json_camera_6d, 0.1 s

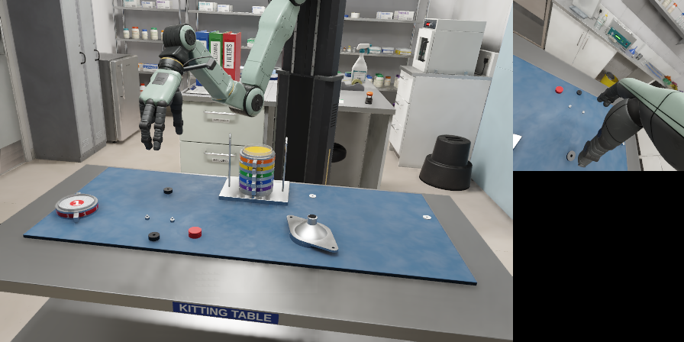R -232 -91 1013, -3 92 39, -32 36 -88, 112, tips 19 -9 149, 31 122 150, 8 121 150, -13 49 80. Base. Camera 510, 4 -92 -38
{"arm": {"position": [-0.232, -0.091, 1.013], "rotation": [0.948, 0.154, -0.280, -0.317, 0.358, -0.878], "gripper": 0.112, "thumb": [0.019, -0.009, 0.149], "index": [0.031, 0.122, 0.150], "middle": [0.008, 0.121, 0.150], "ring": [-0.013, 0.049, 0.080]}, "base": [0.000, 0.000, 0.000]}

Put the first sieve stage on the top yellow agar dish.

{"arm": {"position": [-0.283, -0.075, 1.004], "rotation": [0.933, 0.176, -0.315, -0.358, 0.342, -0.869], "gripper": 0.112, "thumb": [0.019, -0.009, 0.149], "index": [0.031, 0.122, 0.150], "middle": [0.008, 0.122, 0.150], "ring": [-0.013, 0.049, 0.079]}, "base": [0.000, 0.000, -0.001]}
